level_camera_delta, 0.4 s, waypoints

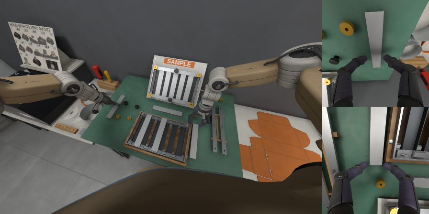R 214 577 296, -3 99 -12, -97 0 26, 39, tips 0 -28 146, 0 28 147. L -306 552 422, 12 91 39, -96 0 29, 39, tips 0 28 146, 0 -27 146. Base. Camera 600, 0 81 59, 100 0 0

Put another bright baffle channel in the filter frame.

R499508499500500500487t500507500i500492500 L500500500500500500499t500499500i500501500 B500500500
